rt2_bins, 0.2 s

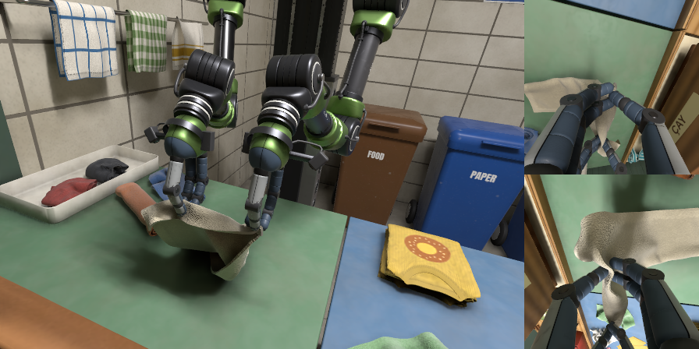R 638 0 995, 19 6 -98, -98 -5 -19, 1, tips 0 -13 146, 12 6 147, -12 6 147. L 640 134 1009, 20 -3 -98, 98 6 20, 0, tips 0 5 145, 12 -6 148, -12 -2 146. Base. Camera 1011 264 1273, -86 -29 -43, -36 93 8

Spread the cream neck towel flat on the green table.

0 130 127 153 129 119 128 255 128 128 128 128 128 128 128 128 128 128 126 154 127 120 128 255 128 128 128 128 128 128 128 128 128 128 128 128
